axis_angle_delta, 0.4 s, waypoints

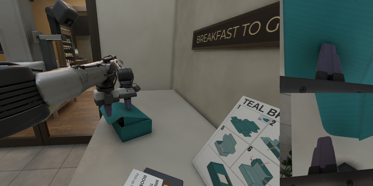R 387 -236 160, 0 0 -100, 96 28 0, 0. L 487 -115 126, 4 -26 -96, -96 -28 4, 0. Base. Camera 428 -761 408, 18 94 -30, 98 -20 -2

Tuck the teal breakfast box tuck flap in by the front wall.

right position: -1.4 3.3 1.0; rotation: 0.29 -0.96 0.00 5.5
left position: 0.9 0.2 -0.2; rotation: -0.28 0.96 0.00 8.8; gripper: 0.0
base: 0.1 0.0 0.0
